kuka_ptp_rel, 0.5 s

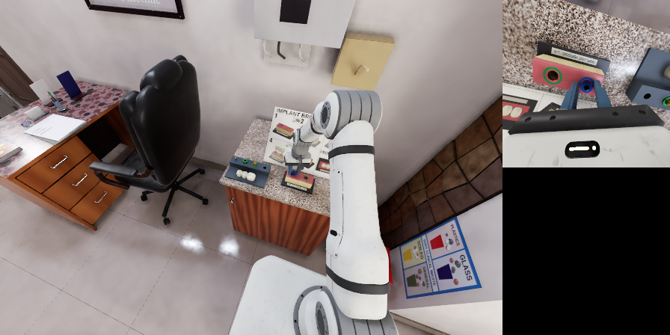R joints -19 51 93 0 36 -2, 610 189 77, 0 0 -100, -35 94 0, 29. Torso joints 548. Base. Camera -5 177 815, 59 23 -77, 36 -93 0

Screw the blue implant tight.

PTP_REL {A1 0.03, A2 0.00, A3 -0.07, A4 0.09, A5 0.15, A6 -59.84}
